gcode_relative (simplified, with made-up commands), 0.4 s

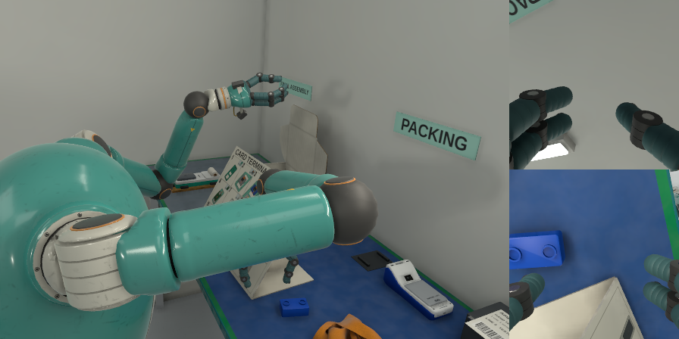R 406 -17 97, -2 1 -100, -95 30 2, 76, tips 0 -47 146, 12 46 147, -12 46 147. L 568 279 491, 95 -19 23, 7 89 46, 33, tips 0 26 146, 12 -24 147, -12 -25 147. Base. Camera 41 -706 659, 40 85 -35, 91 -41 4

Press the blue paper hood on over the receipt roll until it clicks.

T1 G91 G1 X56.0 Y-21.7 Z-33.6 A0.0 B0.4 C1.5 S76.6
T2 G91 G1 X0.0 Y0.0 Z0.0 A0.0 B0.0 C0.0 S32.9
